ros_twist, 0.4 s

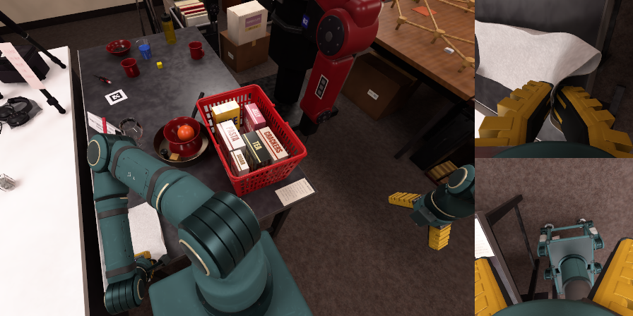R 528 48 1047, 0 0 -100, 0 -100 0, 87. L -170 310 832, 8 52 -85, -6 -85 -53, 1. Camera 40 65 1614, 24 51 -82, 91 -42 0

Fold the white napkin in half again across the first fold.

right_twist: {linear: {x: 0.000, y: 0.000, z: 0.000}, angular: {x: 0.00, y: 0.00, z: 0.00}}
right_gripper: {position: 0.087}
left_twist: {linear: {x: -0.004, y: 0.134, z: 0.089}, angular: {x: -0.63, y: 0.01, z: 0.10}}
left_gripper: {position: 0.001}
